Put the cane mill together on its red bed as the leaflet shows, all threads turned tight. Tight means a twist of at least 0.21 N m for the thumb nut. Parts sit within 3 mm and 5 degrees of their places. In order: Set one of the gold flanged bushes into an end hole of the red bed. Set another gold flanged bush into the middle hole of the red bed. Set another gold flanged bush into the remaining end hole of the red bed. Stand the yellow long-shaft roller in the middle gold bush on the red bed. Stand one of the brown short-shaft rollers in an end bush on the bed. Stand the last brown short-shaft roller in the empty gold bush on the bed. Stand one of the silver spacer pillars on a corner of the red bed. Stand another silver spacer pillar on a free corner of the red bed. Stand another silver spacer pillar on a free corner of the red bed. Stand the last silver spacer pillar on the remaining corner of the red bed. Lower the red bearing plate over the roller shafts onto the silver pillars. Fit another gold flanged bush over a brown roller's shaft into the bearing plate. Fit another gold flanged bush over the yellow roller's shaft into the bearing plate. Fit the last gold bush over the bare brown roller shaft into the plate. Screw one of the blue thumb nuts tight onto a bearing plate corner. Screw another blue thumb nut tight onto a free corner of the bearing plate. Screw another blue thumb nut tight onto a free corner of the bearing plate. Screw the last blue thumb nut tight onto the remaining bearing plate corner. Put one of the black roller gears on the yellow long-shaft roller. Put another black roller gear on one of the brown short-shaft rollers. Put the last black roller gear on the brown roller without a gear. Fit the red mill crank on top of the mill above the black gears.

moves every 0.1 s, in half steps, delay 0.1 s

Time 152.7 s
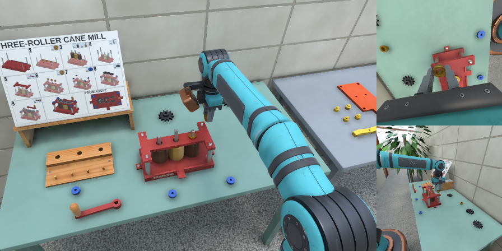C546 R520675431500600500526500404028

R378442421
R391460429
R407480439
R433504457
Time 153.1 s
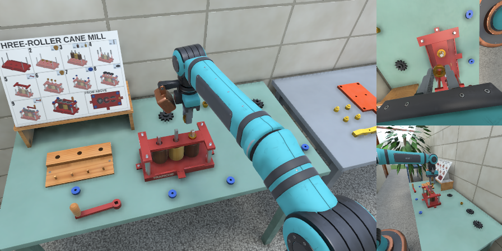C546 R501666419500600500526500404028

R456522471
R477522485
hold
hold
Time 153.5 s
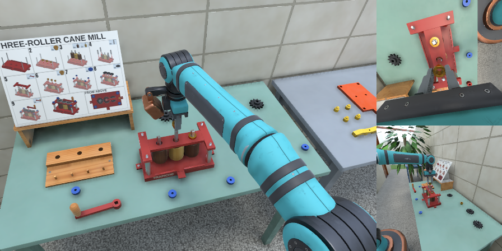C546 R494669414500600500526500404028

hold
hold
R501520498
R501544498
R501564498
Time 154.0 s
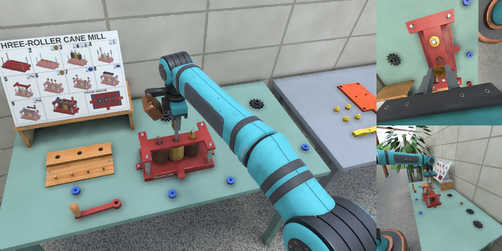C546 R494671414500600500526500404028

R501566498
R501548496
hold
hold
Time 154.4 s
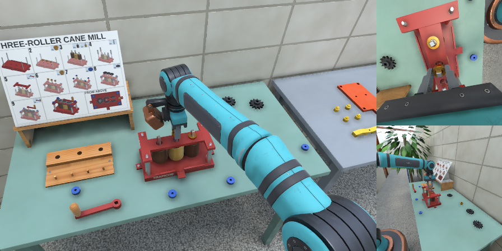C546 R494681414500600500526500404028

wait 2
R501500498
R501504498
R501508498
R501510498
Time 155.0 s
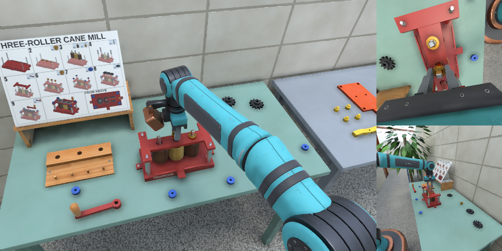C546 R494681414500600500526500404028

R501510498
R501510498
R501510498
R501512498
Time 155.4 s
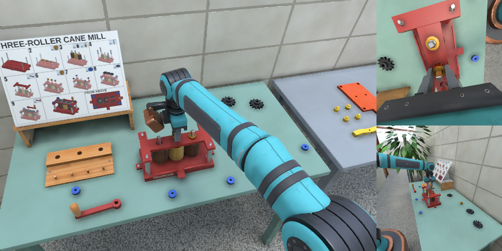C546 R494683414500600500526500404028

R501512498
R501512498
R501512498
R501512498
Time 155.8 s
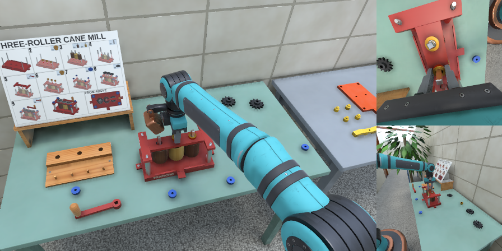C546 R494686414500600500526500404028

R501508498
R501504498
hold
hold
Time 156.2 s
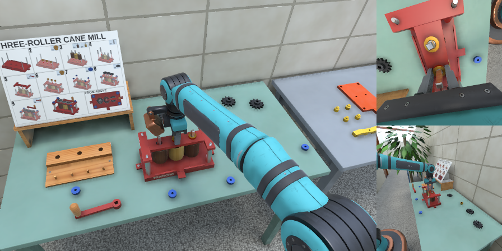C546 R494688414500600500526500404028

R501500498501500498512
hold
hold
hold
hold
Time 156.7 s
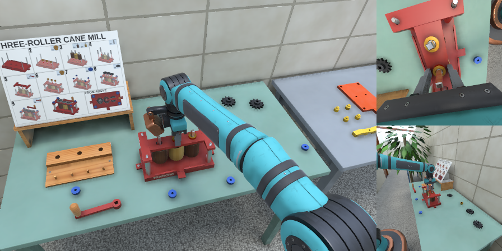C546 R494688414500600500526500404040

hold
R501472498
R500446500
R502418507
R508406517500500500506
R516410533
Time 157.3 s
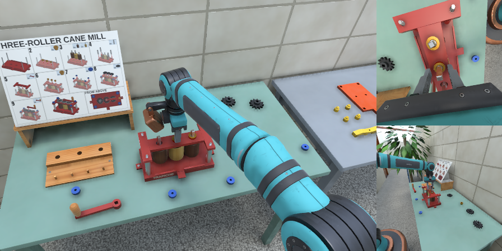C546 R494681415500600500526500404040

R523424552
R532446573
R539468594
R548492613
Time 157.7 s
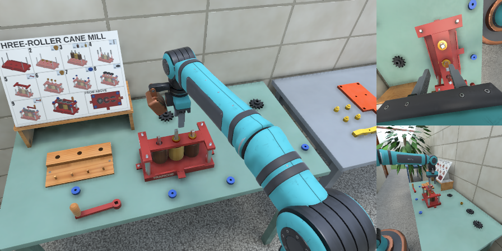C546 R497668422500600500526500404046

R554512629
R561532641
R563546648
R565556650
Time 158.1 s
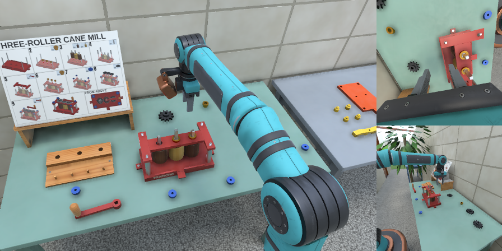C546 R505669442500600499526499404046

R563560648
R562568645502500501500
R558574642
R555586633
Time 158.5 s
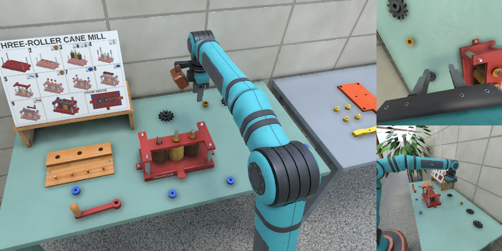C546 R516680470500600499526499404046

R550594619
R542602598
R531602575
R520594547
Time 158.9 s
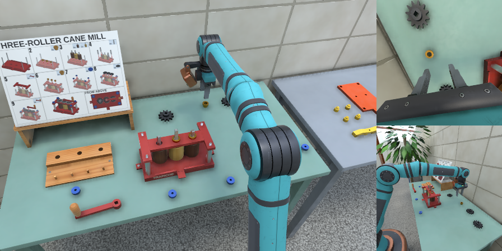C546 R524694488500600499526499404046

R512578524
R506550510
hold
hold
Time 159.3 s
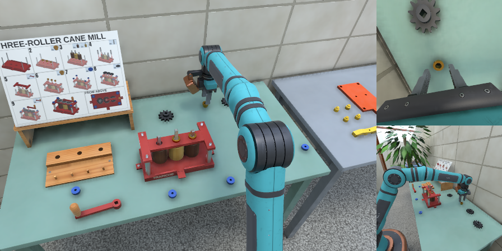C546 R526708494500600500526500404046

hold
hold
R501510498
R501522498
R501528498
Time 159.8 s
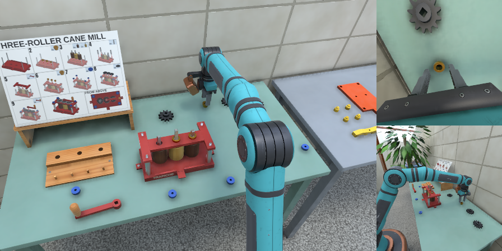C546 R526709495500600500526500404046

R501524498
R501514498
hold
hold
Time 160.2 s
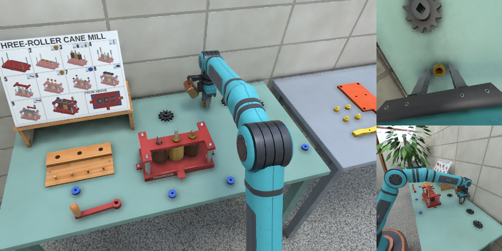C546 R526714495500600500526500404046

R499498498500500500460
R499496498500500500460
R499496498500500500460
R501496498500500500490
